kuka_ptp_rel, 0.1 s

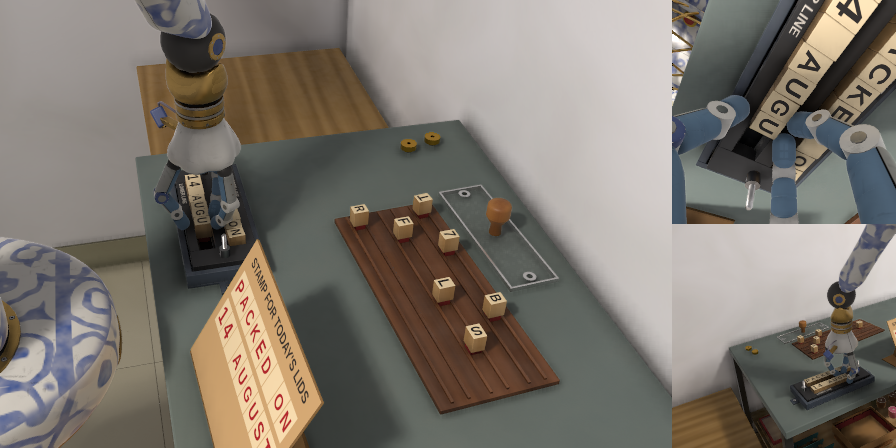R joints -38 30 3 121 -5 29 43, 361 251 845, 1 -1 -100, 100 2 1, 24, tips 0 -36 147, 9 6 147, -10 6 146. Torso joints 526. Base. Camera 270 -631 1499, 23 76 -61, 96 -27 3

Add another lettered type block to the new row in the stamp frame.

PTP_REL {A1 0.19, A2 -0.82, A3 0.10, A4 -0.10, A5 0.10, A6 0.91, A7 -0.21}
GRIP(23.0)
